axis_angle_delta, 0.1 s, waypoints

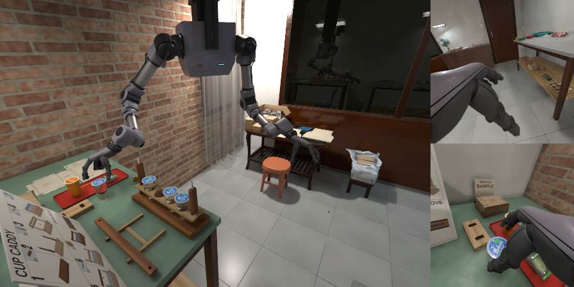R 268 -617 912, 35 -23 -91, -36 -93 10, 82, tips 15 -2 124, 25 95 125, 5 95 125, -11 40 66, -27 38 59. L 458 354 875, 44 -22 -87, -75 -62 -23, 96, tips 15 12 123, 26 -105 124, 5 -106 125, -16 -106 122, -40 -102 103. Base. Camera 1137 -369 1380, -86 31 -40, 35 94 -3

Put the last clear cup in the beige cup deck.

right position: 0.0 0.0 -0.2; rotation: -0.72 0.67 0.18 0.1; thumb: 0.0 0.0 0.0; index: 0.0 0.0 0.0; middle: 0.0 0.0 0.0; ring: 0.0 0.0 0.0; little: 0.0 0.0 0.0
left position: 0.0 0.0 0.0
base: 0.0 0.0 0.0
